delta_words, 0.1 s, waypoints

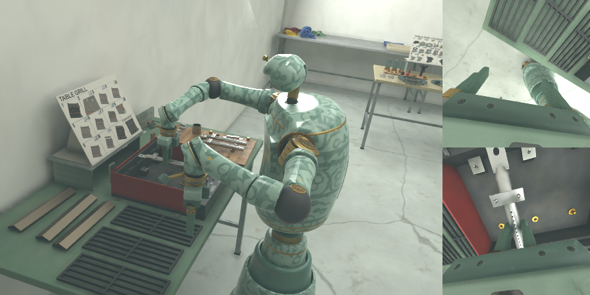R -150 780 1513, 0 100 1, 30 -1 95, 21. L -19 688 988, 1 100 0, 2 0 100, 110. Base. Camera 925, 4 42 91, 100 -10 0

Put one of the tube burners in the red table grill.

R left 28 down 34 near 60 ccw 2 close 21 L right 0 tipaway 0
